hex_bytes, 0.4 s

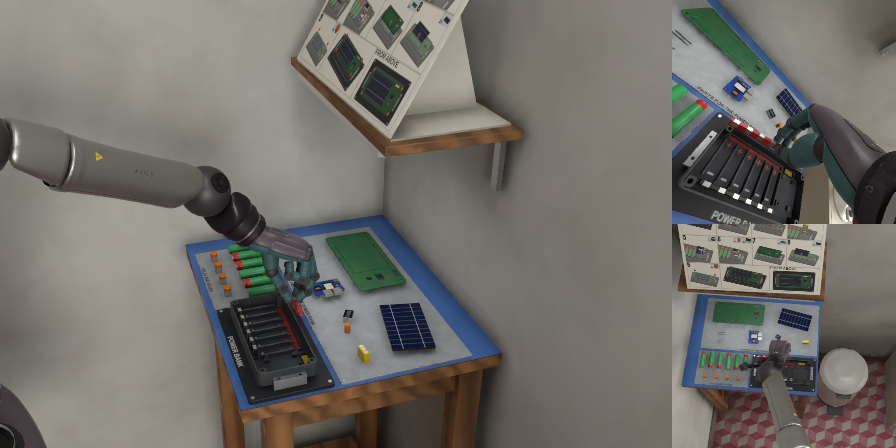R -69 690 1065, 11 99 -13, 94 -6 33, 1, tips 15 39 124, 24 54 126, 7 55 125, -10 42 56, -22 41 51. Base. Camera 771, 0 47 89, 100 0 0

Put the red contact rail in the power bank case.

7977D984C7F87DA800FFF800800800800800800800800800800800800800800800800800800
